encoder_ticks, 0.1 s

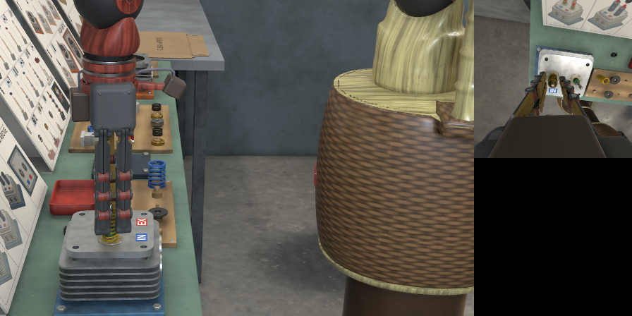R joints -50 34 23 76 0 47 27, 468 516 125, 0 0 -100, 39 -92 0, 31. Torso joints 251. Camera 225 1397 534, 9 -94 -34, -99 -11 5
1482,2436,2306,2908,2046,2585,2357,31,251

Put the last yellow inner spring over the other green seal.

1483,2433,2305,2909,2046,2588,2357,31,251
